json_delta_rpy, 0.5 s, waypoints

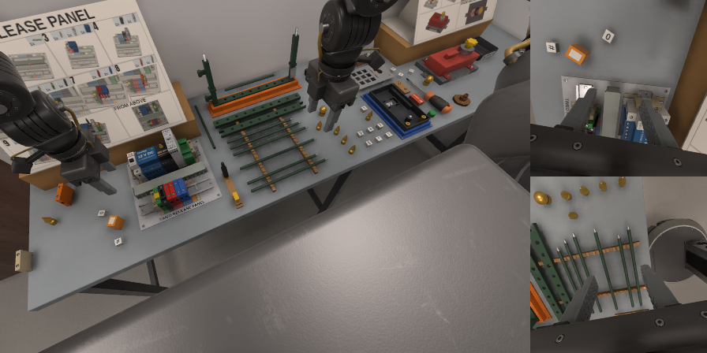R 401 -320 975, 0 1 -100, -100 -1 0, 59. L 516 196 892, -1 0 -100, 99 -13 -1, 59. Base. Camera 109 -29 1387, 43 -21 -88, -44 -90 0

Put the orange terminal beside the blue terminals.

{"right": {"position": {"x": 0.0, "y": 0.1, "z": -0.1}}, "left": {"position": {"x": 66.0, "y": 148.5, "z": -26.5}, "rotation": {"roll": 0.0, "pitch": -0.1, "yaw": -6.3}}}
